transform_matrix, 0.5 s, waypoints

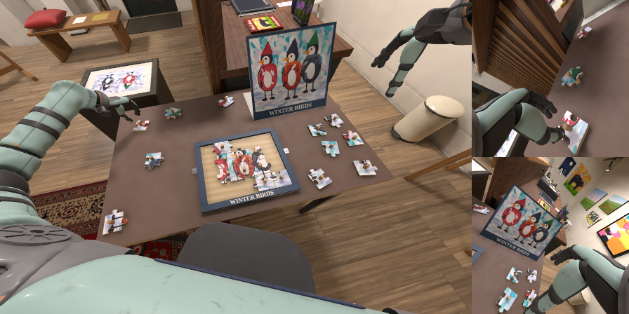R 503 -247 315, 0 0 -100, 100 0 0, 81, tips 13 -10 103, 18 89 104, 3 90 105. L 525 512 69, 0 -1 -100, -99 17 0, 26, tips 12 -20 105, 20 -59 106, 6 -59 106. Camera 144 -5 529, 48 12 -87, 18 -98 -4
right matrix: 0.001 1.000 0.003 0.503 1.000 -0.001 0.000 -0.247 0.000 0.003 -1.000 0.315; gripper: 0.081; thumb: 0.013 -0.010 0.103; index: 0.018 0.089 0.104; middle: 0.003 0.090 0.105
left matrix: -0.170 -0.986 -0.001 0.525 -0.986 0.170 -0.007 0.512 0.007 0.000 -1.000 0.069; gripper: 0.026; thumb: 0.012 -0.020 0.105; index: 0.020 -0.059 0.106; middle: 0.006 -0.059 0.106

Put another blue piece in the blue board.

right matrix: 0.001 1.000 0.003 0.502 1.000 -0.001 -0.001 -0.247 -0.001 0.003 -1.000 0.315
left matrix: -0.170 -0.985 -0.002 0.527 -0.985 0.170 0.002 0.516 -0.002 0.002 -1.000 0.023; gripper: 0.027; thumb: 0.012 -0.019 0.105
